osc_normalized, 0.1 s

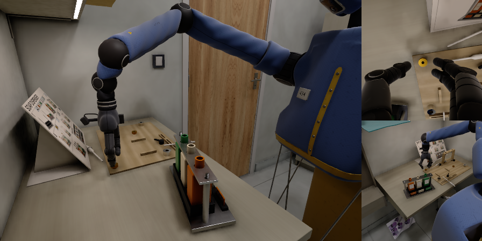R 884 -66 61, 1 0 -100, 9 -100 0, 51, tips 0 -37 176, 15 37 178, -15 36 178. Base. Camera 752 592 401, -17 -93 -31, -98 18 0

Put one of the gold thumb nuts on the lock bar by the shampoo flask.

[-0.004, -0.002, -0.033, 0.000, 0.000, 0.000, 0.42, 0.000, 0.033, 0.000, 0.000, -0.040, 0.000, 0.000, -0.037, 0.000, 0.000, 0.000, 0.000]
